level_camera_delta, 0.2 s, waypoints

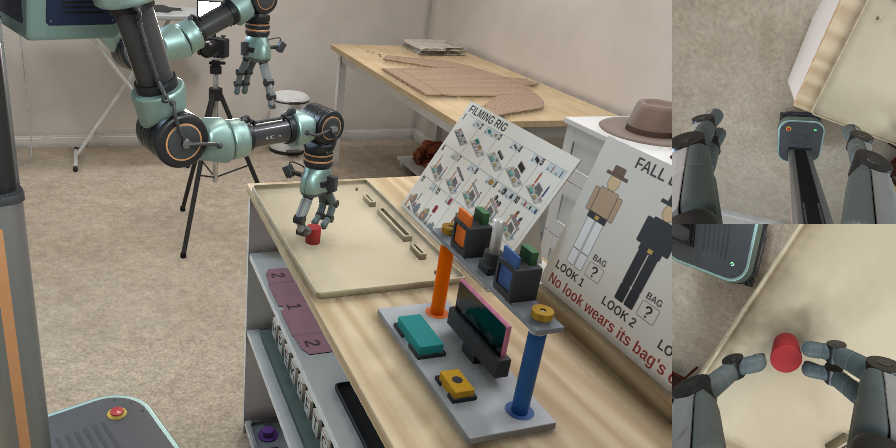R -1 612 1318, 0 100 0, 50 0 87, 34, tips 0 -26 129, 12 25 131, -12 25 131. L -167 426 1692, 0 100 0, 60 0 -80, 126, tips 0 75 145, 12 -74 147, -12 -74 147. Base. Camera 643, 3 41 91, 100 -8 0

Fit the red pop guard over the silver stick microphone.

R500510500500499500493t500503500i500495500m500495500 L501500500500500501500 B500500500
